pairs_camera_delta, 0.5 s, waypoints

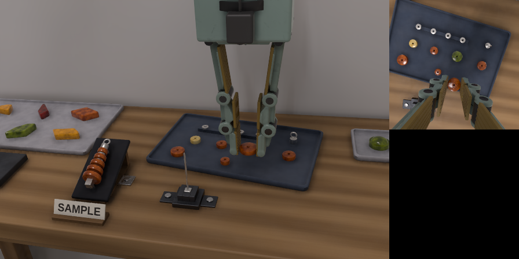R 81 12 646, 8 86 51, 97 6 -24, 27. Camera 1256, -7 -86 -50

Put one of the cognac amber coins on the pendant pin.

position x=-81 y=-19 z=-68 rotation rx=-0.3 ry=-0.1 rz=+0.3 grip=-3
